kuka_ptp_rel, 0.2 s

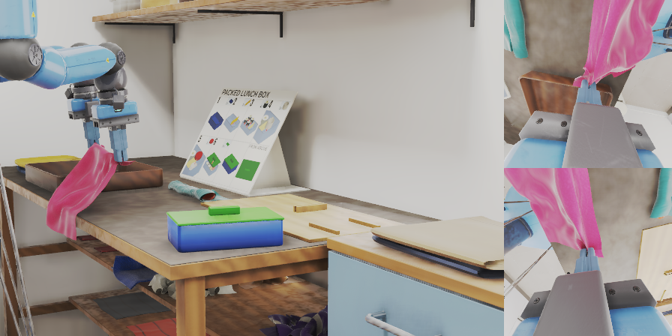R joints -34 -6 102 -4 -90 -51, 367 -43 129, 11 -1 -99, 99 -10 11, 2. L joints -5 -10 106 0 -90 -91, 397 187 134, 11 -1 -99, -99 10 -11, 2. Torso joints 839. Base. Camera -421 -1776 344, 55 83 -13, 83 -55 -1

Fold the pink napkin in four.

R: PTP_REL {A1 1.51, A2 2.01, A3 -3.97, A4 0.41, A5 1.38, A6 -1.42}
R: GRIP(4.7)
L: PTP_REL {A1 0.04, A2 2.67, A3 -4.52, A4 0.07, A5 0.92, A6 -0.07}
L: GRIP(0.0)
